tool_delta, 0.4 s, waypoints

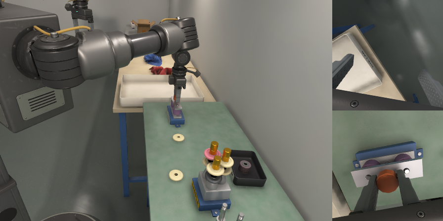R 80 507 973, 0 100 0, 16 0 -99, 32. L -412 282 1218, 0 100 0, -81 0 58, 110. Base. Camera 619, 3 51 86, 100 -6 0

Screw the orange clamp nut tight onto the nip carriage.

R500501500500500611468 L500500500 B500500500
